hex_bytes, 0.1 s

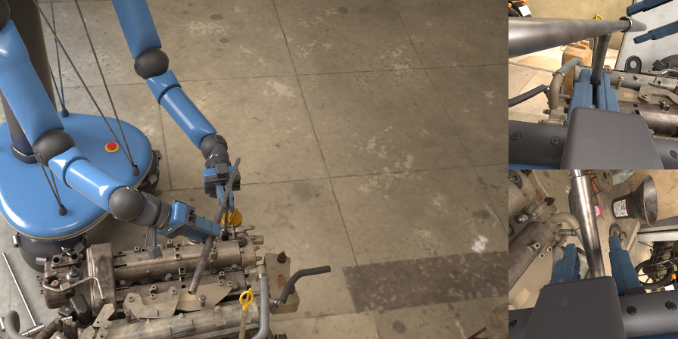R 6 1372 997, 85 52 7, 52 -83 -18, 36. L 48 1433 1128, 19 -8 -98, -98 1 -19, 9. Camera 2103, 6 75 66, 100 -8 0

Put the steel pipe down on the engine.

8048018038058087FCFF4800800800800800800FFF
